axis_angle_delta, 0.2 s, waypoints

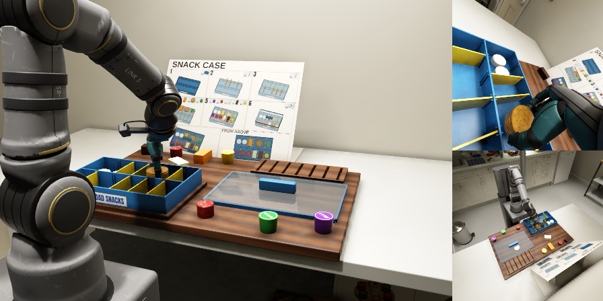R 430 46 64, -1 0 -100, 82 58 -1, 31, tips 13 9 104, 12 66 105, 6 38 53. Base. Camera -365 -441 406, 88 35 -31, 36 -93 -2

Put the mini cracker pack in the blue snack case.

position: -0.1 0.0 -1.5; rotation: 0.17 -0.45 -0.88 0.7; gripper: 1.5; thumb: 0.0 1.2 -0.1; index: 0.1 -1.1 -0.2; middle: 0.0 -0.1 0.1
base: 0.0 0.0 0.0
